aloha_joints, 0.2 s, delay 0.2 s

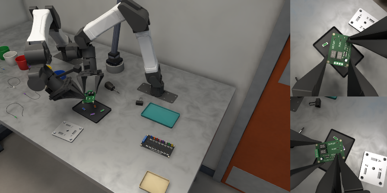R joints 40 41 65 66 57 98, 346 103 950, -26 48 -83, 84 54 5, 4. L joints 65 14 109 65 121 -81, 295 93 934, 42 32 -85, 54 -84 -5, 49. Camera 800 672 1549, -65 -38 -66, -52 86 1
[1.133, 0.237, 1.910, 1.127, 2.115, -1.409, 0.65, 0.690, 0.718, 1.143, 1.152, 1.001, 1.714, 0.06]

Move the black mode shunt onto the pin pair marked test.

[1.128, 0.237, 1.915, 1.132, 2.097, -1.408, 0.52, 0.689, 0.773, 1.087, 1.201, 0.970, 1.710, 0.00]
